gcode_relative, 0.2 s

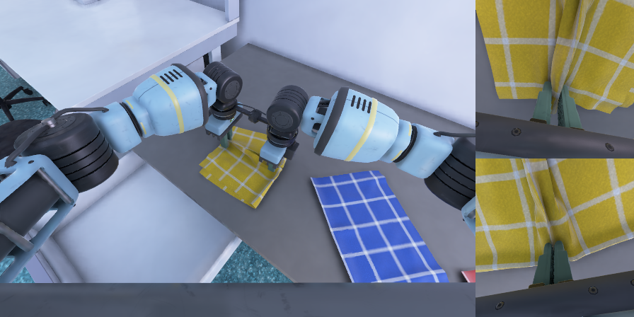R 525 -99 772, 0 1 -100, 85 -53 0, 2. L 613 35 772, 1 0 -100, -84 54 -1, 10. Base. Head 0 54. Camera 199 0 1266, 58 0 -81, 0 -100 0

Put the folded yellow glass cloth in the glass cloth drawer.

T1 G91 G1 X-0.1 Y0.3 Z-3.5 A0.0 B0.0 C0.0 S0.0
T2 G91 G1 X-0.9 Y0.1 Z-3.9 A0.0 B0.0 C0.0 S1.2
